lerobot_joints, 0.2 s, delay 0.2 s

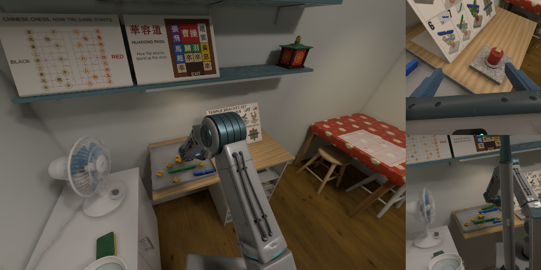R joints -24 43 7 102 -88 57 -55, 655 135 141, 65 -55 -53, -54 -82 19, 110. Torso joints 549. Base. Camera 11 155 745, 80 5 -60, 6 -100 0
{"j1.pos": -24.4, "j2.pos": 43.2, "j3.pos": 7.3, "j4.pos": 101.8, "j5.pos": -88.2, "j6.pos": 57.5, "j7.pos": -55.2, "grip.pos": 100, "t1.pos": 549.4, "forward.pos": 0.0, "left.pos": 0.0, "turn_left.pos": 0.0}

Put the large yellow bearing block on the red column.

{"j1.pos": -18.1, "j2.pos": 49.8, "j3.pos": 23.2, "j4.pos": 95.5, "j5.pos": -104.9, "j6.pos": 36.4, "j7.pos": -64.1, "grip.pos": 100, "t1.pos": 549.3, "forward.pos": 0.0, "left.pos": 0.0, "turn_left.pos": 0.0}
